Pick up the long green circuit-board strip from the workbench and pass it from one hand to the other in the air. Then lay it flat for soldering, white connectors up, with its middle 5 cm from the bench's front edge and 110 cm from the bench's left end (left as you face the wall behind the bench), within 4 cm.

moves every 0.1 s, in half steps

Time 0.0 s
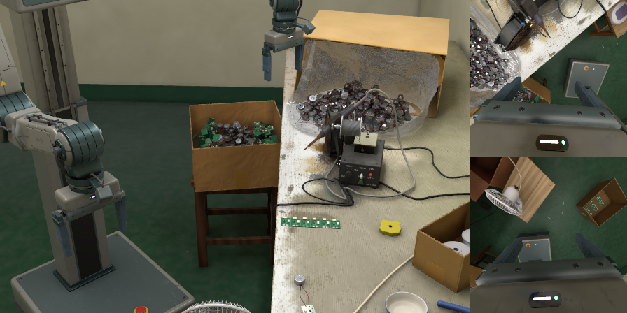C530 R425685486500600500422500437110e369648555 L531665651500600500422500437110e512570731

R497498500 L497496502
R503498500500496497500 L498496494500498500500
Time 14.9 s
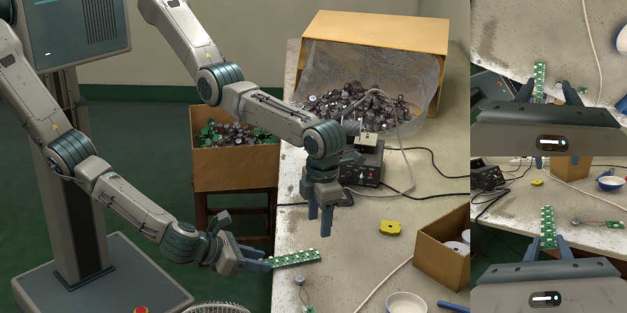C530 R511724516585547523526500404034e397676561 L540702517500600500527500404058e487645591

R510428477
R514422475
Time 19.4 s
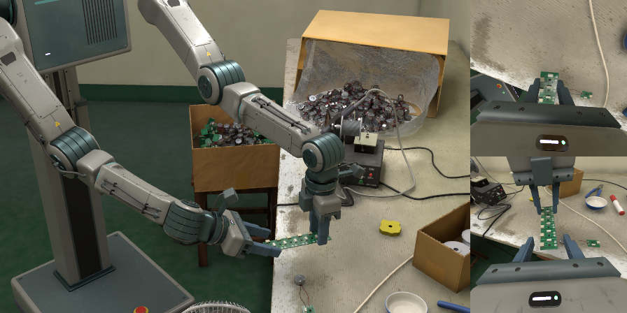C530 R515707510585547523527500404060e400673558 L540709517500600501526500404034e487644591

R468494481 L521494544499486498500
R453494470 L516496575497474500500
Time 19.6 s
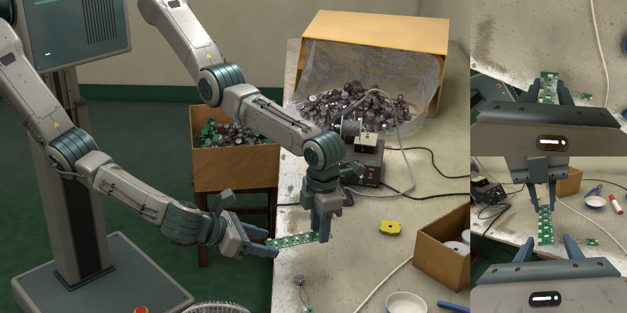C530 R513707509585547523527500404060e399674558 L542709520501600500529500404034e487647593

R442492466 L504496599496466498500
R445492466 L491496619496458498500
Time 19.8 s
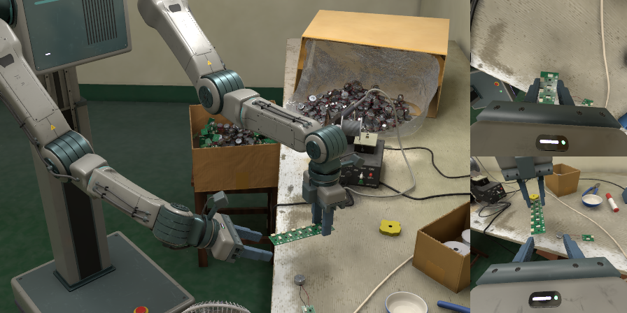C530 R509707506585547523527500404060e396675556 L543709527501600499538499407034e486656600

R455490473 L483494628495454496500
R470494483 L479494633495452496500
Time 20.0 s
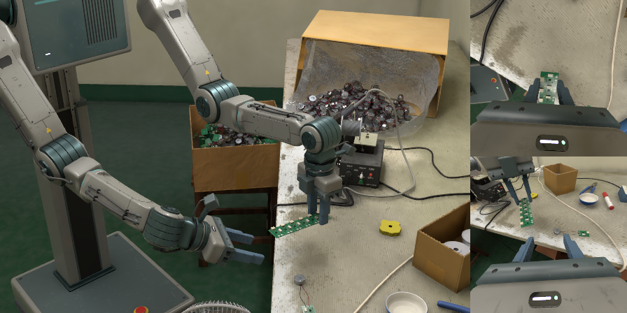C530 R505707504585547523527500404060e393676555 L542709535502600498546497411034e483666609

L478496634496452498500
L478496634496450498500
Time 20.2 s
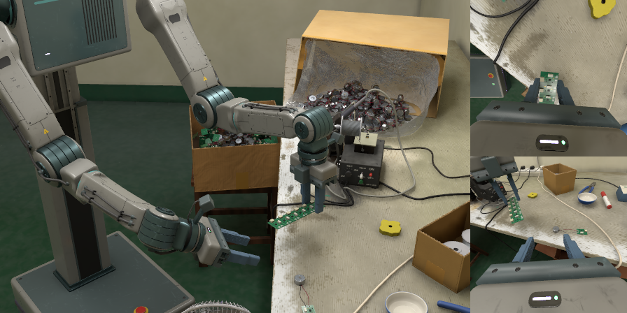C530 R503706502585547523527500404060e392677555 L540709548504600496561495421034e481674618

L479496636496450498500
L478496638496450498500
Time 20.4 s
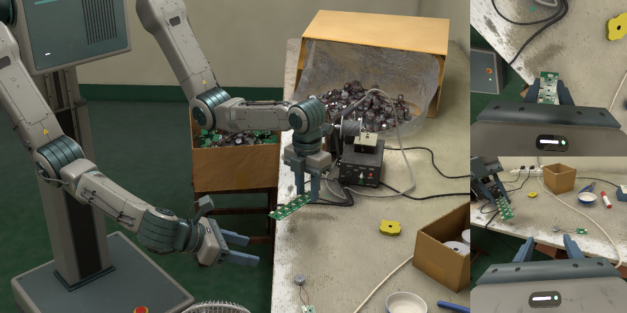C530 R503706502585547523527500404060e392677555 L539709560505600495572493431034e479680628

L480496640497452500500
L479496643498452501500
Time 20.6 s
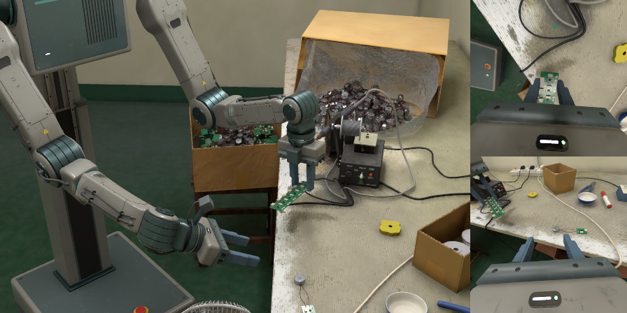C530 R503706502585547523527500404060e392677554 L537709568506600495579492439034e479684640

L479496643498452501500
L480496644500454503500
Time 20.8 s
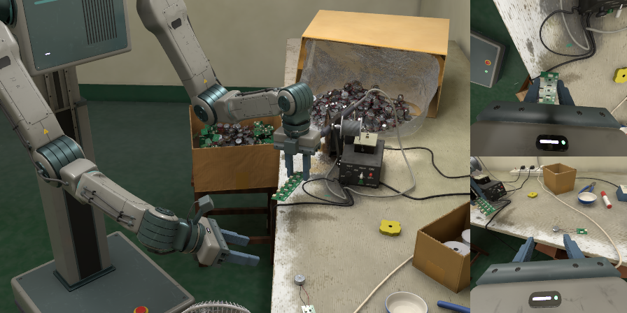C530 R503706502585547523527500404060e392677554 L535708583506600495588492453034e480686652

L480496644500456503500
L482496646501458504500
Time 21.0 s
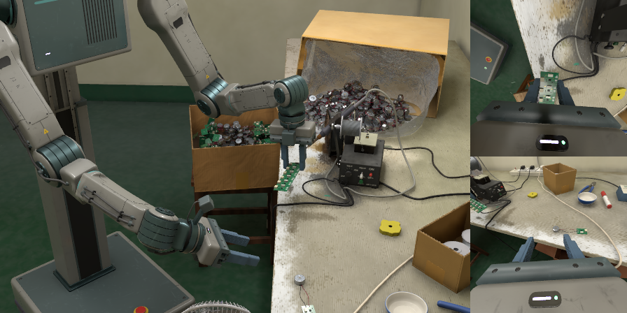C530 R503706502585547524527500404060e392677554 L534708595506600496593493465034e481686666

L483498645502460503500
L488498644502466503500
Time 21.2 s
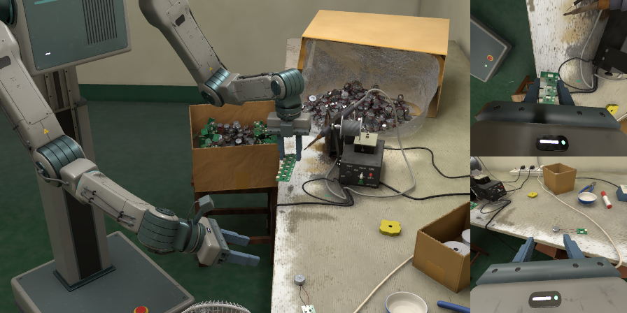C530 R503706503585547523527500404060e392677554 L533708607506600497597494477034e484683682

L493500645504474505500
L500500644504484505500
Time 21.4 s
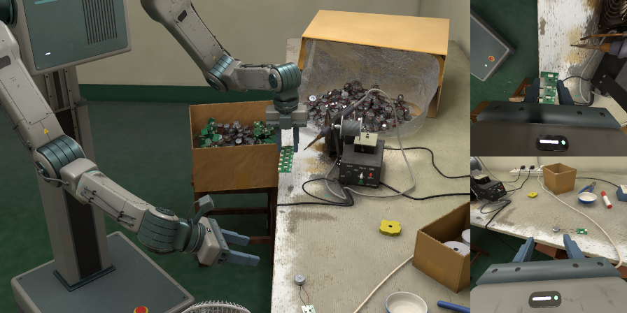C530 R503706503585547523527500404060e392677554 L532709616506600498598494484034e487676698

L505502644505492506500
L509508643505496506500
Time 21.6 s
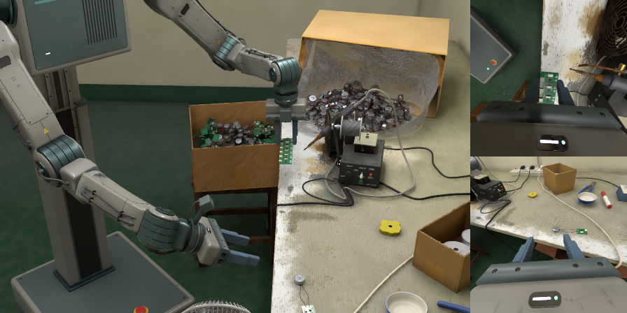C530 R503706503585547523527500404060e392677554 L533709632504600499599496488034e492665713

L510516637505498506500
L510542624
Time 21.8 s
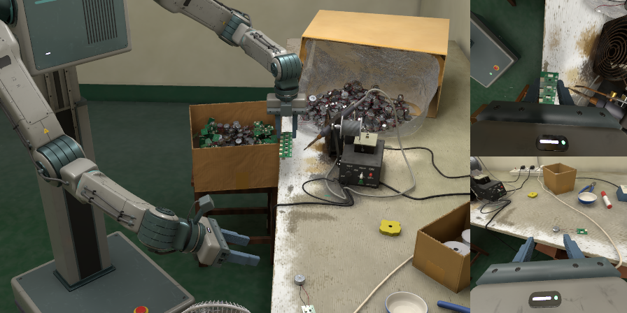C530 R503706503585547523527500404060e392677554 L534711643502600501599498489034e497648726

L513566605
L527576572
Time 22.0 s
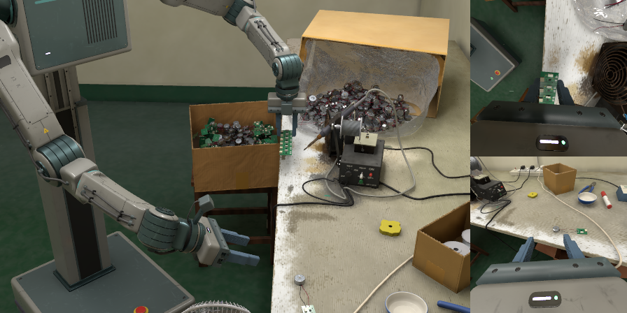C530 R503706503585547523527500404060e392677554 L535716653501600502599499489034e500637732

L545570544
L547554520
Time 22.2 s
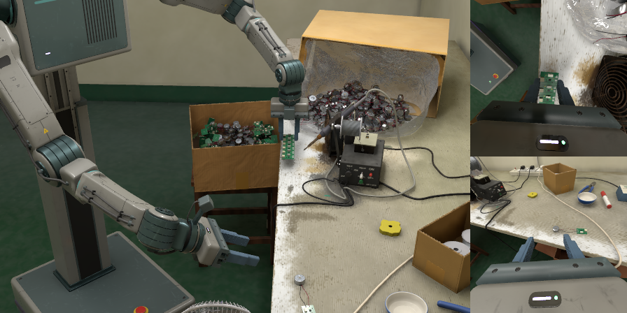C530 R503706502585547523527500404060e392677554 L538722657500600501599500489034e498639733

L539540506
L523524500
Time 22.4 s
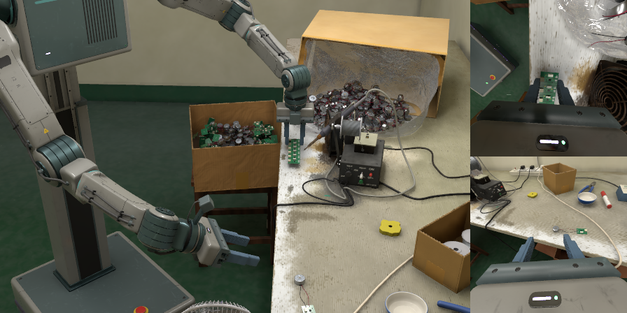C530 R503706502585547523527500404060e392677554 L542727658500600501599500489034e496644731

hold
L502500499500502500500
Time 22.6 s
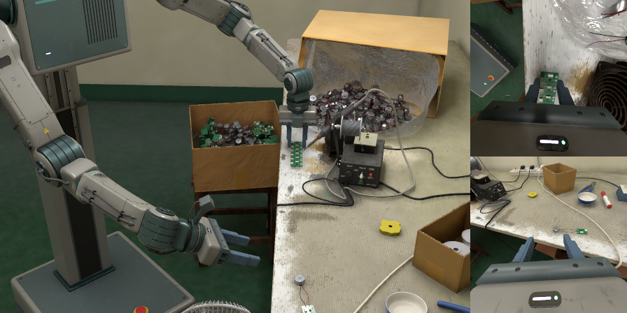C530 R503706502585547523527500404060e392677554 L544728658501600502599500489034e495647730

hold
L497496500
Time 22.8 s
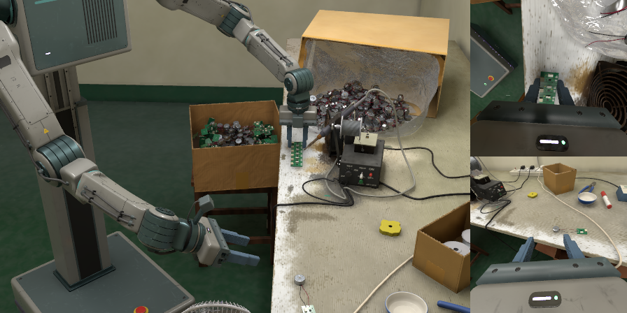C530 R503706503585547523527500404060e392677554 L544728658501600502599500489034e495647730

hold
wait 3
R496498498 L500496500
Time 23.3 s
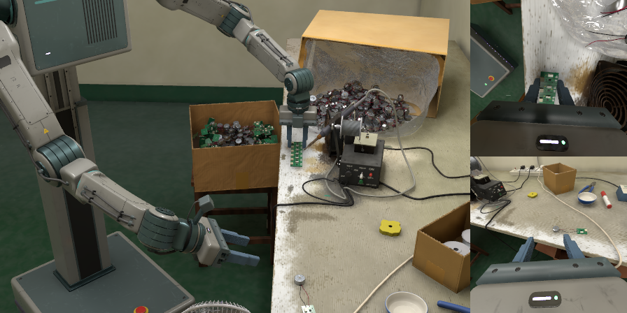C530 R503706502585547523527500404060e392677554 L544728658500600502599500489034e495647730

hold
hold
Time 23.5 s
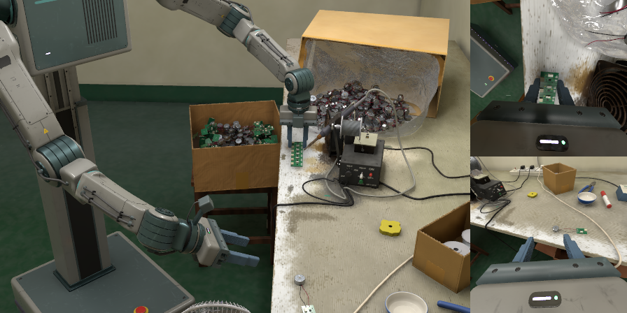C530 R503706502585547523527500404060e392677554 L544728658500600502599500489034e495647729

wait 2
L496500501
L496502501500500500523
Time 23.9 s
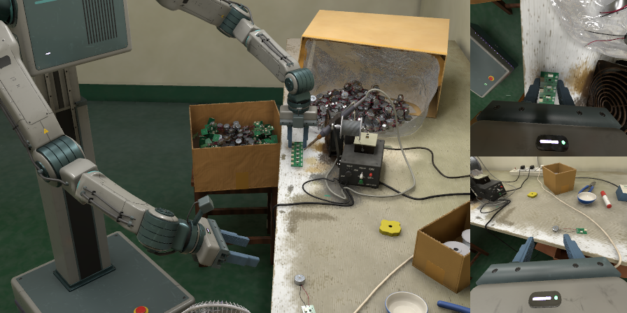C530 R503706502585547523527500404060e392677554 L544728658500600502599500489034e495647729

hold
hold
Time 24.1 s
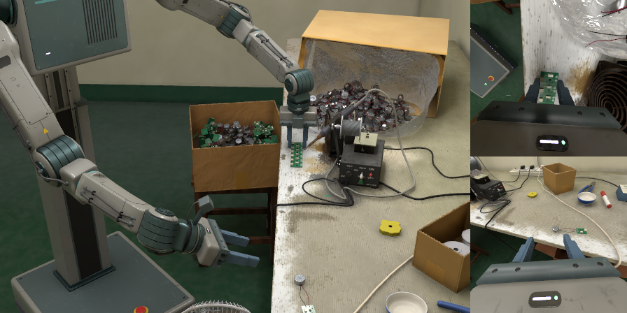C530 R503706502585547523527500404060e392677554 L544729658500600502599500489034e495648729

hold
hold
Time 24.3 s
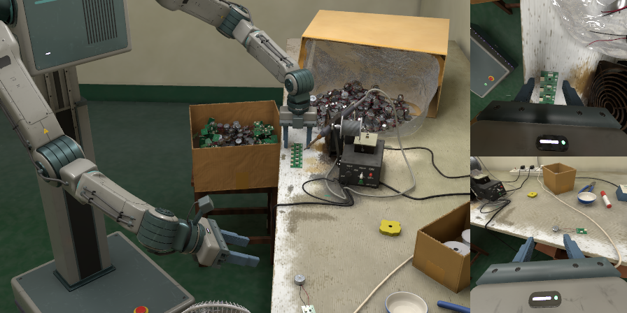C530 R503707502585547523527500404060e392677554 L544729658500600502599500489057e495648729

hold
L498494501
L497476500
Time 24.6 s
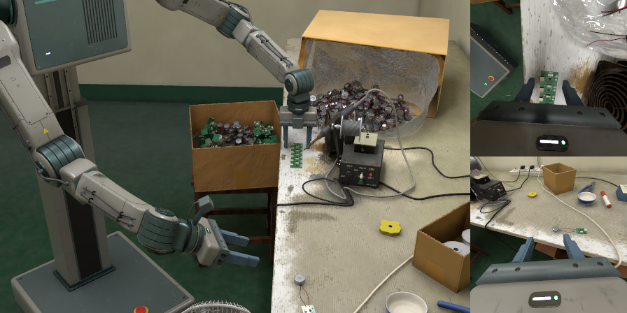C530 R503706502585547523527500404060e392677554 L544729658500600502599500489057e495648729

L493452498
L478426487
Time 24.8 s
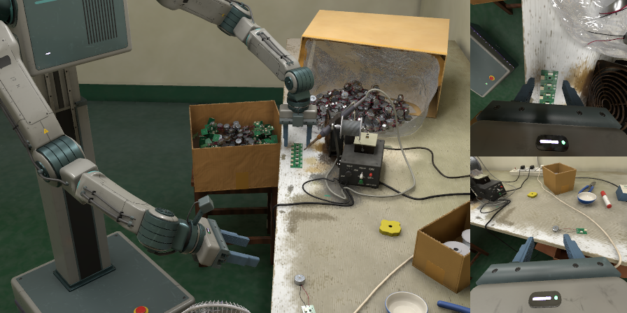C530 R503707502585547523527500404060e392677554 L543726658500600502599500489057e496645730

L459408475
L443402467497498500500
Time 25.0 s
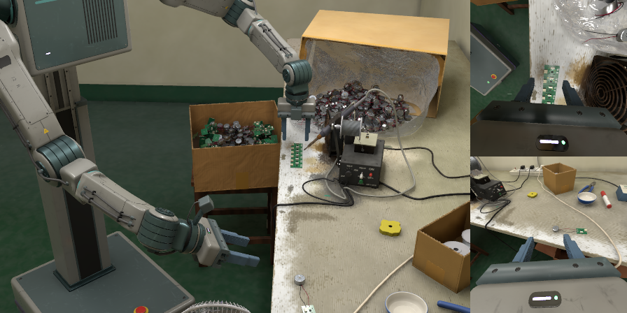C530 R503706502585547523527500404060e392677554 L541719656500600502599500489057e500637732

L438406467
L444422472
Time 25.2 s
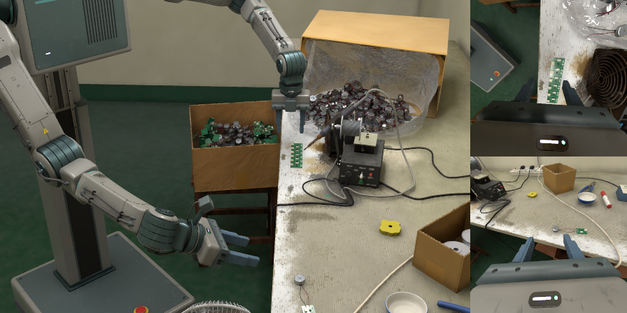C530 R503706502585547523527500404060e392677554 L536711653501600501599499489057e505626733

L456442478
L473464488
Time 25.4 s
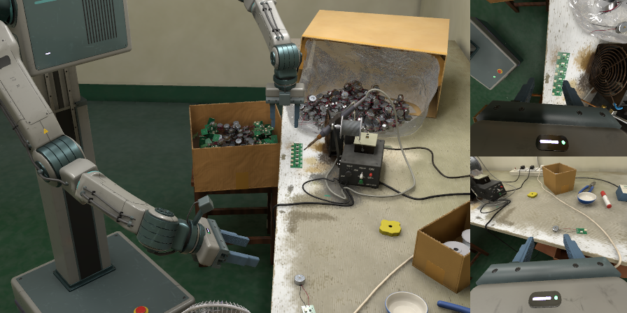C530 R503706502585547523527500404060e392677554 L532706651501600501599499489057e509618732

R498496501
L493492500
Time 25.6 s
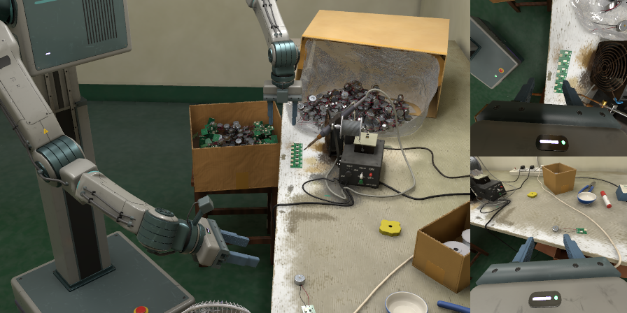C530 R503707502585547523527500404060e392677554 L531704650501600501599499489057e510615732

hold
hold
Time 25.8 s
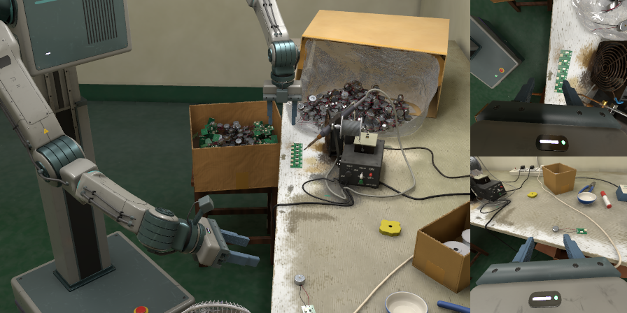C530 R503706502585547523527500404060e392677554 L531704650500600500599500490057e510615732

hold
hold
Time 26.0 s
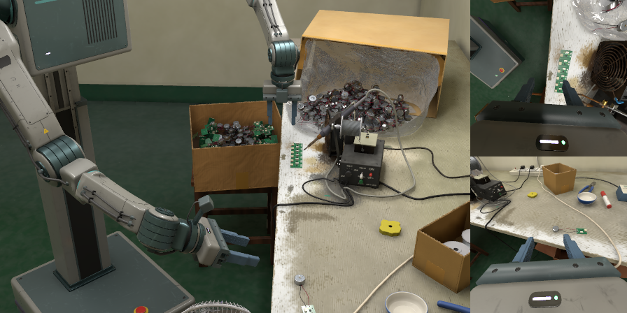C530 R503706502585547523527500404060e392677554 L531704650500600500599500490057e510615732

hold
hold
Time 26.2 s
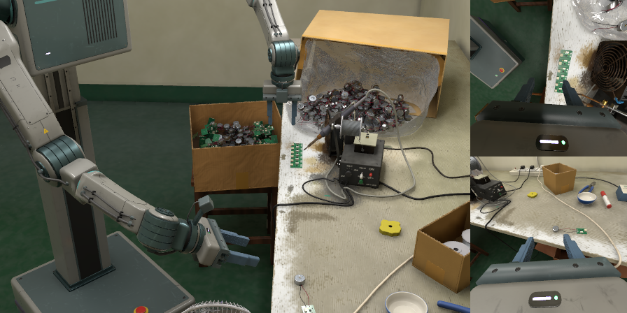C530 R503706502585547523527500404060e392677554 L531704650500600500599500489057e510615732

hold
hold
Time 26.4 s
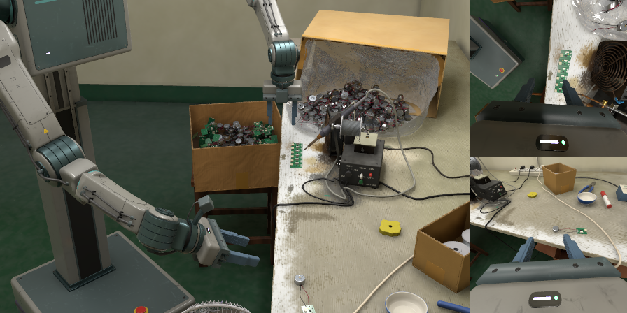C530 R503706502585547523527500404060e392677554 L531704650500600500599500489057e510615732

done
